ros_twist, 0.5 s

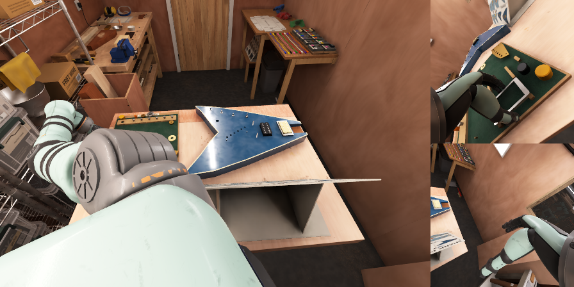R 339 37 574, 0 0 -100, 100 0 0, 81, tips 13 -10 103, 18 89 104, 3 90 105. L -95 694 29, 0 0 -100, -92 38 0, 55, tips 13 -6 105, 20 -73 105, 6 -73 105. Base. Head 60 49. Camera 29 71 603, 33 57 -75, 87 -50 0

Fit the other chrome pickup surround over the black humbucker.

right_twist: {linear: {x: 0.000, y: 0.000, z: 0.000}, angular: {x: 0.00, y: 0.00, z: 0.00}}
right_gripper: {position: 0.081}
right_thumb: {thumb_x: 0.000, thumb_y: 0.000, thumb_z: 0.000}
right_index: {index_x: 0.000, index_y: 0.000, index_z: 0.000}
right_middle: {middle_x: 0.000, middle_y: 0.000, middle_z: 0.000}
left_twist: {linear: {x: 0.000, y: 0.000, z: 0.000}, angular: {x: 0.00, y: 0.00, z: 0.00}}
left_gripper: {position: 0.042}
left_thumb: {thumb_x: 0.000, thumb_y: -0.015, thumb_z: 0.000}
left_index: {index_x: 0.000, index_y: 0.016, index_z: 0.000}
left_middle: {middle_x: 0.000, middle_y: 0.017, middle_z: 0.000}
cmd_vel: {linear: {x: 0.000, y: 0.000}, angular: {z: 0.000}}
head: {pan: 0.00, tilt: 0.00}
